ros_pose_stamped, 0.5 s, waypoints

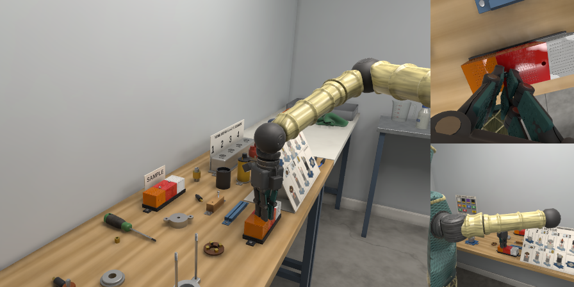R 574 -223 935, 0 0 -100, -52 -85 1, 8. Camera 284 647 1435, 45 -84 -31, -88 -48 3
pose: {position: {x: 0.5738, y: -0.2228, z: 0.9354}, orientation: {x: 0.963, y: -0.269, z: -0.001, w: 0.002}}
gripper: {position: 0.0081}

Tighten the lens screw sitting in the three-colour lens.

pose: {position: {x: 0.5869, y: -0.2164, z: 0.9341}, orientation: {x: 0.704, y: -0.710, z: 0.002, w: 0.000}}
gripper: {position: 0.0074}
